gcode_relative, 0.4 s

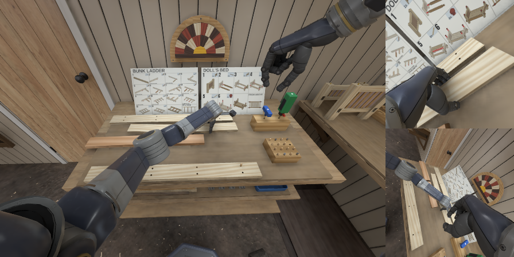R 482 -129 1253, 0 0 -100, 55 84 0, 8, tips 15 31 124, 15 64 125, 6 43 74, -10 40 66, -22 39 59. L 726 25 850, 0 0 -100, -98 -18 0, 57, tips 16 -12 125, 21 -84 125, 4 -83 125, -12 -83 122, -28 -78 110. Base. Head 10 44. Camera 115 14 1418, 71 13 -69, 18 -98 0

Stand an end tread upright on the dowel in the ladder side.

T1 G91 G1 X0.0 Y0.0 Z0.0 A0.0 B0.0 C0.0 S8.4
T2 G91 G1 X-7.5 Y-6.2 Z37.1 A-2.2 B-1.3 C0.6 S42.1
